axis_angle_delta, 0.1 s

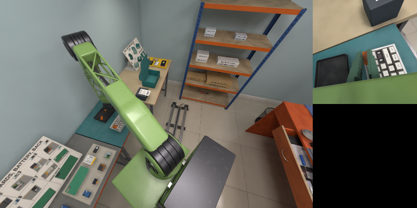R 710 -247 63, 22 -68 -69, -96 -29 -2, 14. Base. Camera -12 136 992, 40 -48 -78, -77 -64 0

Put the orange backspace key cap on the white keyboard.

position: 0.1 -0.1 -0.9; rotation: -0.55 0.34 0.77 2.4; gripper: 0.9
base: 0.0 0.0 0.0
